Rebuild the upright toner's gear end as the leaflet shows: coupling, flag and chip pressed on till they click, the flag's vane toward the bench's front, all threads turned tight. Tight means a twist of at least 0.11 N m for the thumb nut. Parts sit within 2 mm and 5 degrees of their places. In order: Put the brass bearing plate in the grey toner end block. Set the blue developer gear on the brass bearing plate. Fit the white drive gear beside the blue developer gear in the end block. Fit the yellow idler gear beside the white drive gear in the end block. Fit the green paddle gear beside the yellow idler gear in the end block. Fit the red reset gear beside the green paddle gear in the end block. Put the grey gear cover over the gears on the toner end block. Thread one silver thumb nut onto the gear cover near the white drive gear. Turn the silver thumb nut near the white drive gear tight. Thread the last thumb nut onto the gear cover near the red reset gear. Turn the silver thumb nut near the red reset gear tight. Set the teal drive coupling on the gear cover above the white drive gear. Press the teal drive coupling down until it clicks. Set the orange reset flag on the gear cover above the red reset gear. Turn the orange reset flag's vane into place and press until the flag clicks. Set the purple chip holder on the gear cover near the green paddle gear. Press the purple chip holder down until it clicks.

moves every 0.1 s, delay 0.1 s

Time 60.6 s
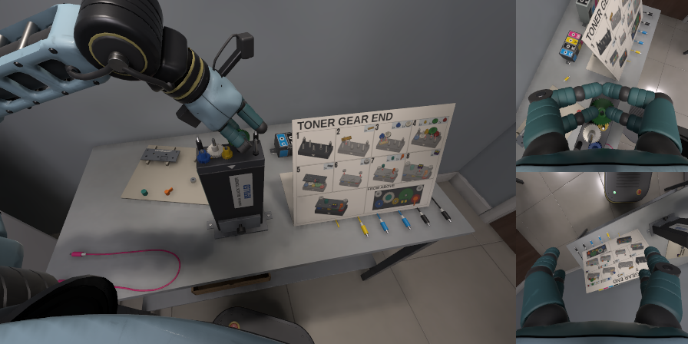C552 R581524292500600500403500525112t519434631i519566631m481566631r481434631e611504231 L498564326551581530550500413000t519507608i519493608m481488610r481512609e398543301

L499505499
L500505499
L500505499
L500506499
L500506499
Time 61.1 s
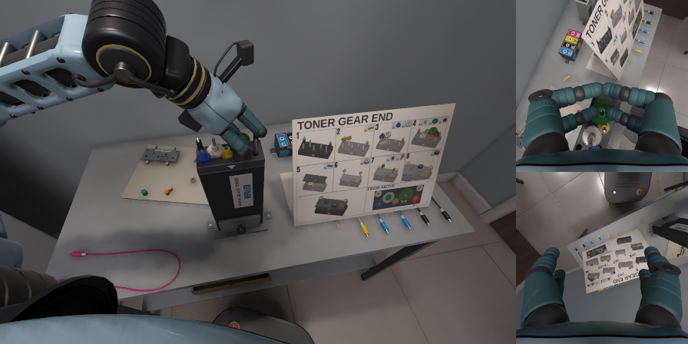C552 R581524292500600500403500525112t519434631i519566631m481566631r481434631e611504231 L498566326551581530550500413000t519507608i519493608m481488610r481512609e397544301

L500506499
L499505499
L499505499e499498498
L499505499
L500506499
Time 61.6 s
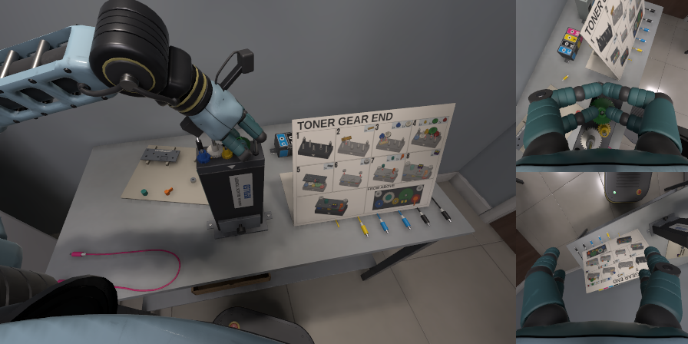C552 R581524292500600500403500525112t519434631i519566631m481566631r481434631e611504231 L498569326551581530550500413000t519507608i519493608m481488610r481512609e397544300

hold
L499503499
hold
hold
hold
Lt500501499i500499499m500502498r500498498
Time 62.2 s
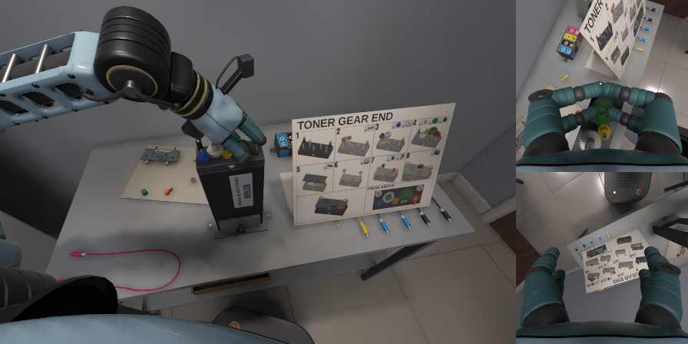C552 R581524292500600500403500525112t519434631i519566631m481566631r481434631e611504231 L498570326551581530550500413000t519507608i519493608m481488609r481512609e396544300

Lt500505500i500495500m500499499r500501499
Lt500509501i500491501m500495500r500504500
Lt500510501i500491501m500494500r500505500
Li500493501m500495500r500505500
Lr500503500
Lr500501500
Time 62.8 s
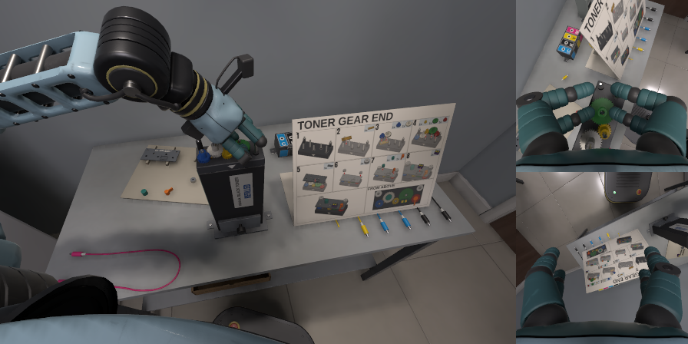C552 R581524292500600500403500525112t519434631i519566631m481566631r481434631e611504231 L498570326551581530550500413020t519518609i519482609m481482609r481518609e396544300

hold
L500494499
L500484499
L497473501500501501500
L492465504499504501500
L480467513499513502500r500501500
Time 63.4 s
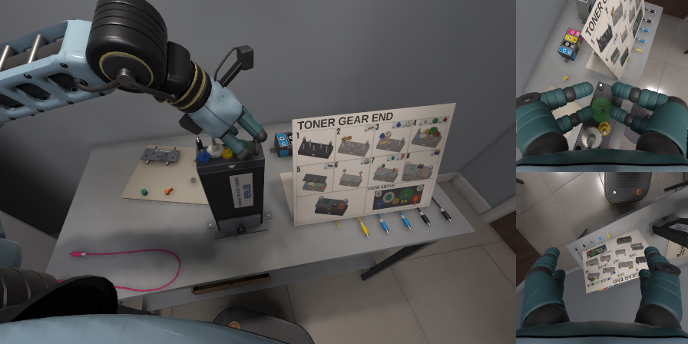C552 R581524292500600500403500525112t519434631i519566631m481566631r481434631e611504231 L497565327551581529549500413020t519518609i519482609m481482609r481518609e397542300

L462477525498526504500
L446488536498537506500t500501500i500499500m500499500
L437496542499544507500
L437508541500547507500t500501500i500498500m500499500r500501500
L442525536500547507500i500499500m500499500
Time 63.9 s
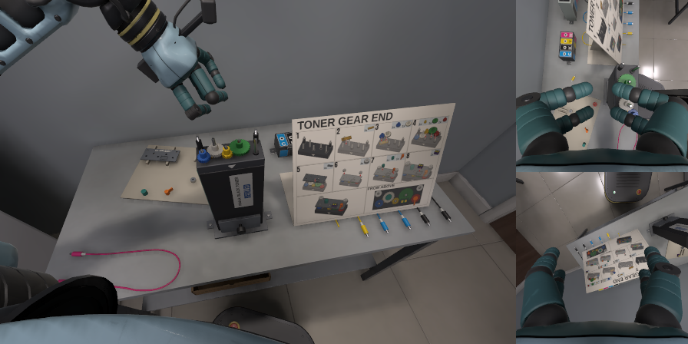C552 R581524292500600500403500525112t519434631i519566631m481566631r481434631e611504231 L479557339553585504507500400022t519519609i519481609m481481609r481519609e394544298

L456545525501538507500e506509507
L475562512501523505500
L492573499
L503577491
L508578486
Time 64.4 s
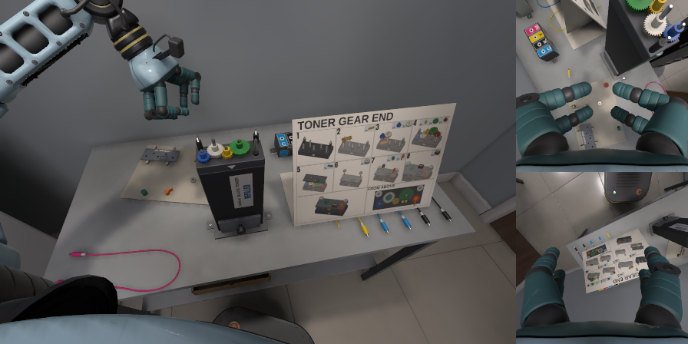C552 R581524292500600500403500525112t519434631i519566631m481566631r481434631e611504231 L465579346545588484465500406023t519519609i519480609m481480609r481520609e393550297

L511577486
L512577486
L511577486
L510575486e503515501
L509570487e506517503
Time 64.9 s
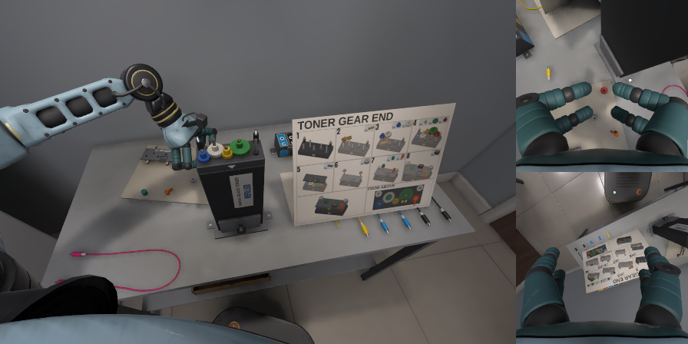C552 R581524292500600500403500525112t519434631i519566631m481566631r481434631e611504231 L469609342544588483465500406023t519519609i519480609m481480609r481520609e392557295

L507558491e507513505
L504542494e506514503
L502526497e504507503
L500513498e502505501
L500506499
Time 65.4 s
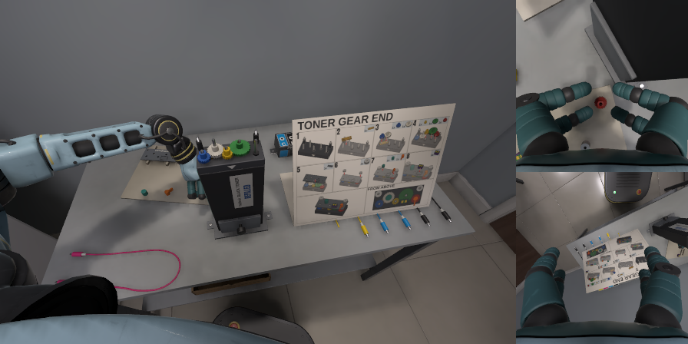C552 R581524292500600500403500525112t519434631i519566631m481566631r481434631e611504231 L472633338544588483466500406023t519519609i519480609m481480609r481520609e395563296

L500501499500500500500
hold
L500499499
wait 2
L501507500
L501514501
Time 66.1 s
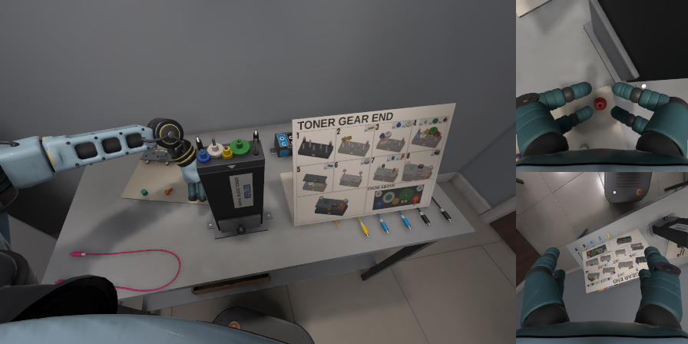C552 R581524292500600500403500525112t519434631i519566631m481566631r481434631e611504231 L472634338544588484466500406023t519519609i519480609m481480609r481520609e395563296

L501518501
L501518500
L501516500
L501514499
L500509499
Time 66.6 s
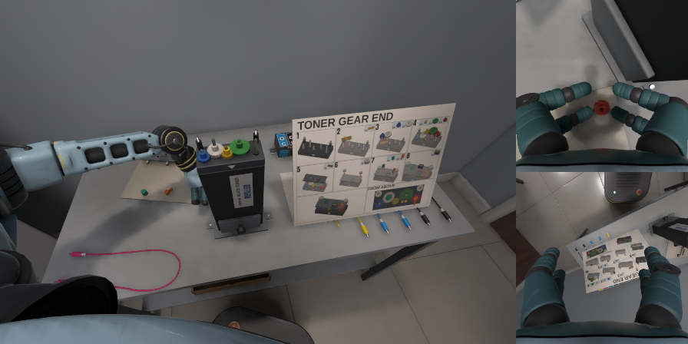C552 R581524292500600500403500525112t519434631i519566631m481566631r481434631e611504231 L472641339544588483466500406023t519519609i519480609m481480609r481520609e397566297

hold
hold
Lt500495500i500505500m500505500r500495500
hold
Lt500495500i500505500m500505500r500495500
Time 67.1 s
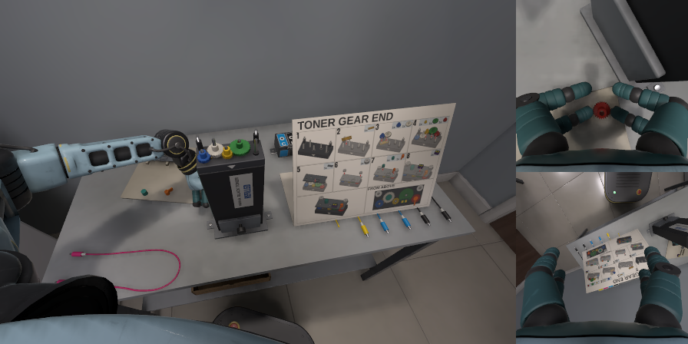C552 R581524292500600500403500525112t519434631i519566631m481566631r481434631e611504231 L472644339544588484466500406019t519517609i519483609m481482609r481518609e397567298

Lt500495500i500505500m500505500r500495500
Lt500495500i500505500m500505500r500495500
Lt500495500i500505500m500505500r500495500
Lt500495500i500505500m500500499r500500499
Lt500495500i500505500
